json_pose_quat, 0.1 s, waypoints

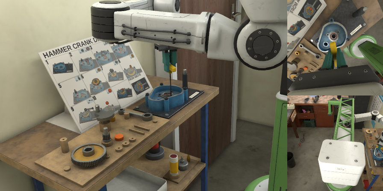R 121 -431 1013, 0 0 -100, -89 45 0, 15. Base. Camera 983 283 1376, -65 -65 -38, -68 73 -7
{"arm": {"position": [0.121, -0.431, 1.013], "rotation": [0.001, 0.524, -0.852, 0.002], "gripper": 0.015}, "base": [0.000, 0.000, 0.000]}

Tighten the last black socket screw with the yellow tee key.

{"arm": {"position": [0.121, -0.431, 1.012], "rotation": [0.001, 0.323, -0.946, 0.002], "gripper": 0.000}}
